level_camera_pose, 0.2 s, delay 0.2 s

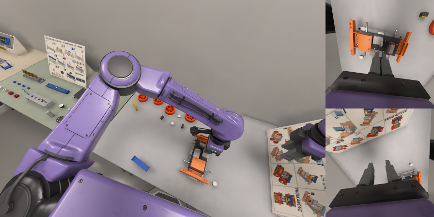R 462 461 157, 0 100 0, -57 0 -82, 34. L 196 533 191, -1 100 0, 41 0 91, 7. Base. Camera 1523, 0 79 62, 100 0 0
R616615289500600500443500418034 L549633298499600500541500591007 B500500500

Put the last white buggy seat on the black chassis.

L549635298499600500541501591000
